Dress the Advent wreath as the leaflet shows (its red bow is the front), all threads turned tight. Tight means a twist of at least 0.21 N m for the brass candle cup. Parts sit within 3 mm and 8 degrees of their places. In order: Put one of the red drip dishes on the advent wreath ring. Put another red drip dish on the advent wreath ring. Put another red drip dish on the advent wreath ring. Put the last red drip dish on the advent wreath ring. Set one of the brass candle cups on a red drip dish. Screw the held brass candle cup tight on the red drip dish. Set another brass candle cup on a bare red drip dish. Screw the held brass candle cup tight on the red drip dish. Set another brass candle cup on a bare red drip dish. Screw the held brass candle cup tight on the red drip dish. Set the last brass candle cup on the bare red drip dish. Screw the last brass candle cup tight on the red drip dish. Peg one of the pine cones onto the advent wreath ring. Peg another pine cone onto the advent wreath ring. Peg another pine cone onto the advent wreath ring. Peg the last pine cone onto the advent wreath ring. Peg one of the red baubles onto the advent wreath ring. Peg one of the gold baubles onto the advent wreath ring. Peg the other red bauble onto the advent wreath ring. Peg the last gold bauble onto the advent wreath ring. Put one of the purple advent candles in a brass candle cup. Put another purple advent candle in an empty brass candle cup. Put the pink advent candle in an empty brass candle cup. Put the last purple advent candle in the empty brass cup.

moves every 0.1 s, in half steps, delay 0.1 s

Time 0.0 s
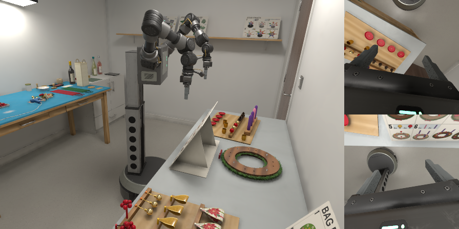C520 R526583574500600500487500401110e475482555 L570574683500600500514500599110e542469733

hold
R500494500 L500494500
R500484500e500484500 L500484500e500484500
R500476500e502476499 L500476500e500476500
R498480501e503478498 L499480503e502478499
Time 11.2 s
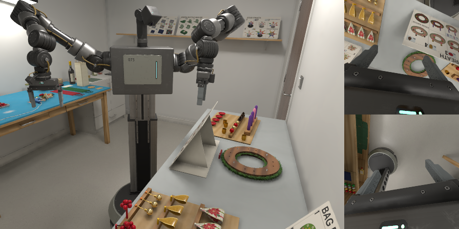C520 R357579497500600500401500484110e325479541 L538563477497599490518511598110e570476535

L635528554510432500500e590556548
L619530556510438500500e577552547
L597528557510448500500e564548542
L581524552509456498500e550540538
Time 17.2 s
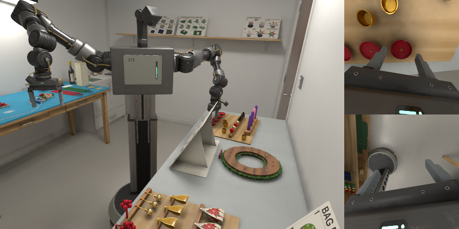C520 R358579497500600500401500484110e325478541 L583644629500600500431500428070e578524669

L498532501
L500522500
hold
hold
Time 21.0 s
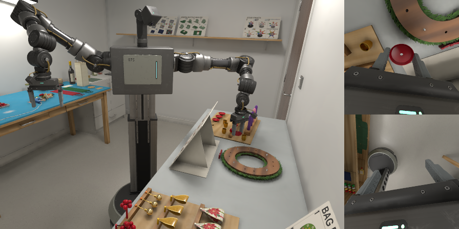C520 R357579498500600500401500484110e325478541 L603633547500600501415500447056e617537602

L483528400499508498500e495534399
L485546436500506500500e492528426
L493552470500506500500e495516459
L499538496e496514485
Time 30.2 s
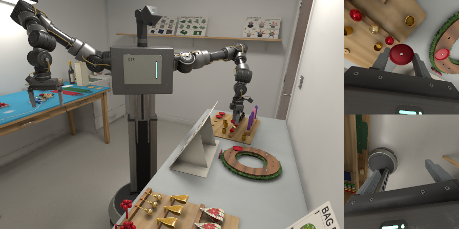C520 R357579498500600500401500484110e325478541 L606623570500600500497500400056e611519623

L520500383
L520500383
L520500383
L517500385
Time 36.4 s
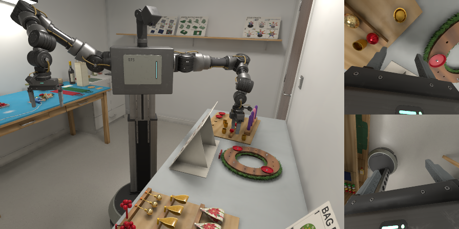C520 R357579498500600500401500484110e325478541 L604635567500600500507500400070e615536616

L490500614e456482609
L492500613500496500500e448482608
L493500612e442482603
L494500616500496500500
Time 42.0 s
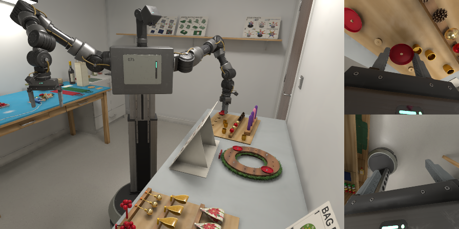C520 R357580497500600500401500484110e325478541 L608633645500600500506500400056e580509664

L526498384500516500500
L524498385500516500500e559516442
L525498382498514501500e556522441
L526500384500514500500e555524437
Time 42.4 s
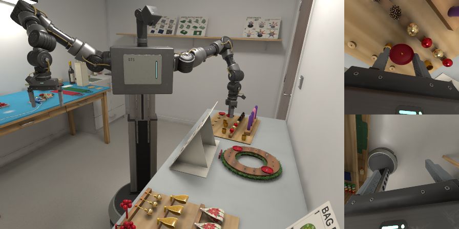C520 R357580498500600500401500484110e325478541 L613632621500600500495500400056e592511652

L526500384500514500500e554526432
L526502384500516500500e550530433
L528500383500516500500
L526500384500514500500
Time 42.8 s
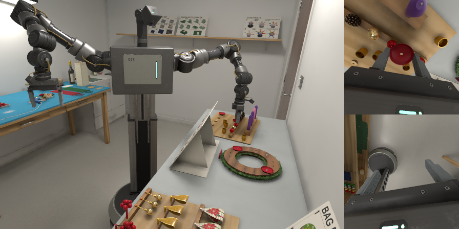C520 R357579498500600500401500484110e325478541 L618632598500600500484500401056e603516639

L526500384500514500500
L526500384499516498500
L526500387499516498500
L526500387500514500500
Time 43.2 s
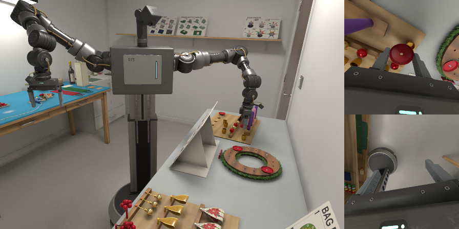C520 R357579498500600500401500484110e325478541 L624632574500600500474500404056e612524623

L524500385500514500500
L525500382500516500500
L526500384500516497500
L527500385500514497500
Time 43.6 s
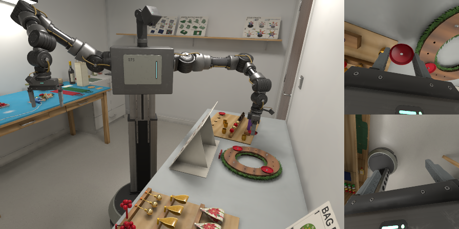C520 R357579498500600500401500484110e325478541 L629632551499600500464500407056e617534606

L526502384499514498500
L526506387500514500500e493540383
L526514387500514500500
L525524392500514497500
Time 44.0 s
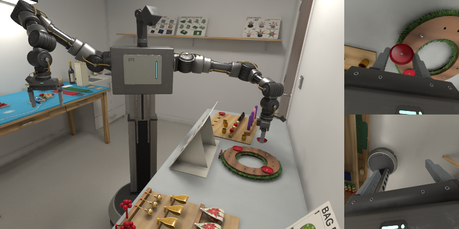C520 R357579498500600500401500484110e325478541 L634633528499600500455499411056e617544585

L516544428500514497500
L511552464500510497500
L507536492
L504514502499502498500
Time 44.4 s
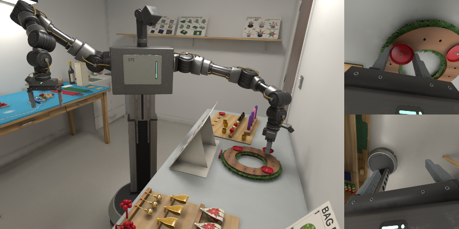C520 R357580497500600500401500484110e325478541 L637642514499600501447500415056e612551565

hold
L500500500
hold
L499504498
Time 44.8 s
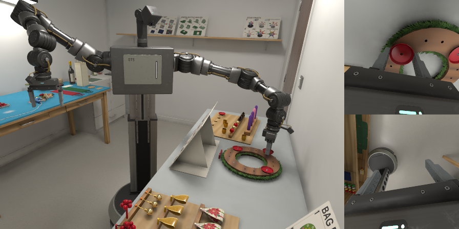C520 R357579498500600500401500484110e325478541 L637642515500600500447500415056e612552565

L497512500
L498518501
L498522501
L500520500
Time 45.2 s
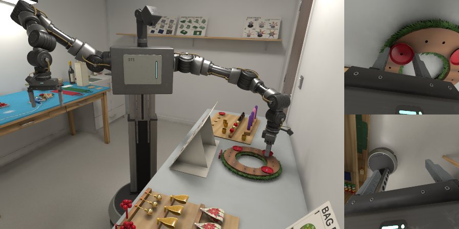C520 R357579498500600500401500484110e325478541 L637645515500600500447500415056e612553564

L500514500
L500508500
L500504500
hold
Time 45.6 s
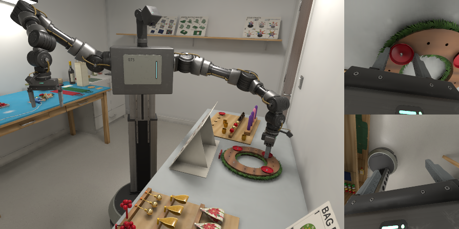C520 R357579498500600500401500484110e325478541 L637647515500600500447500415056e611554564

hold
hold
L500502500500500500511
hold
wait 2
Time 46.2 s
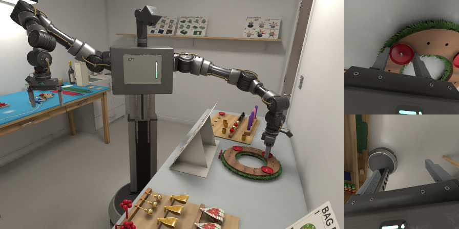C520 R357579498500600500401500484110e325478541 L637647515500600500447500415056e611554563

hold
hold
L498484504500498500500
L498456511500496500500
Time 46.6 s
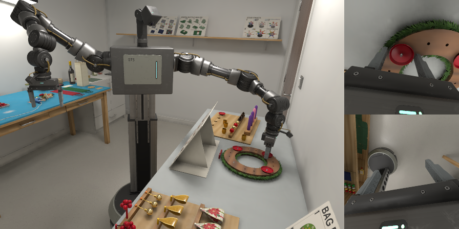C520 R357579498500600500401500484110e325478541 L637648515500600500447500415067e611554563

L496440535500492500500
L491442572500486500500
L486458602500482500500
L484474616500480500500
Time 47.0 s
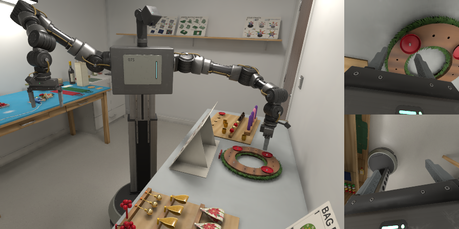C520 R357580497500600500401500484110e325478541 L636637524500600500453500412067e615548574

L484488619501480502503
L484496619500480503500
L482500617500480503500
L482500620500480500500
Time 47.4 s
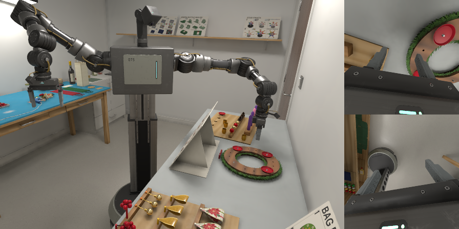C520 R357579498500600500401500484110e325478541 L633635548500600500466500406070e617539597

L482500617500480500500e486448585
L484500616501480502500e481450581
L484500619500480503500e475452583
L484500619500480503500
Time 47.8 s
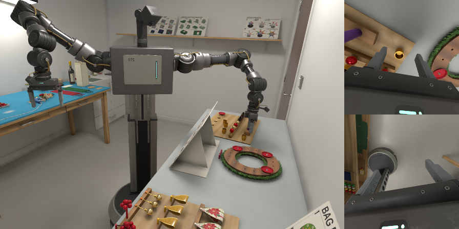C520 R357580498500600500401500484110e325478541 L629635572500600500480500402070e615528615

L484498616500480500500
L484500616500480500500
L484500619500480500500
L484500616500480500500e463470565
